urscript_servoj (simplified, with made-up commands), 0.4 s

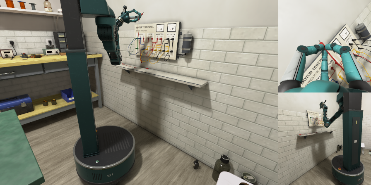R joints -69 44 142 -58 -47 150, 394 241 1293, 98 -14 14, 10 -29 -95, 5, tips 0 -11 149, 9 5 150, -9 5 150. Torso joints 518. Base. Camera -40 -1054 1133, 30 88 -37, 95 -32 1
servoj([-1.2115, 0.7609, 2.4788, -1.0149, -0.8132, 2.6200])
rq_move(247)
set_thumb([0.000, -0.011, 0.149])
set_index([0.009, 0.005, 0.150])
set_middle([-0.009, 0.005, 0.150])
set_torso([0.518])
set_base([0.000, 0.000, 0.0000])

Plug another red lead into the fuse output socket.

servoj([-1.0389, 0.6055, 2.4210, -0.7903, -0.6029, 2.6639])
rq_move(255)
set_thumb([0.000, -0.007, 0.148])
set_index([0.001, 0.001, 0.146])
set_middle([-0.002, 0.002, 0.146])
